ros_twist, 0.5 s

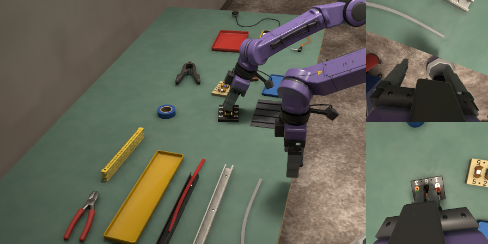R 720 -38 38, 39 1 -92, 3 -100 0, 12. L 540 340 111, 0 0 -100, 0 -100 0, 94. Camera 644 1345 880, 14 -83 -55, -99 -13 -5

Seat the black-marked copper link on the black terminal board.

right_twist: {linear: {x: 0.000, y: 0.000, z: -0.006}, angular: {x: 0.00, y: 0.00, z: 0.00}}
right_gripper: {position: 0.010}
left_twist: {linear: {x: 0.000, y: 0.000, z: 0.000}, angular: {x: 0.00, y: 0.00, z: 0.00}}
left_gripper: {position: 0.094}
